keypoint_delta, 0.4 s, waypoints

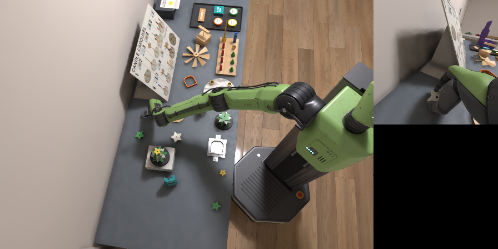R -254 1334 608, -42 91 2, 4 0 100, 13, tips 15 27 124, 15 66 125, 6 44 69, -10 41 62. Base. Camera 2164, -4 93 37, 100 4 0

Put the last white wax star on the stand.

R515470451507503515504502488t501510498i502489497m500500496r500501496 B500500500
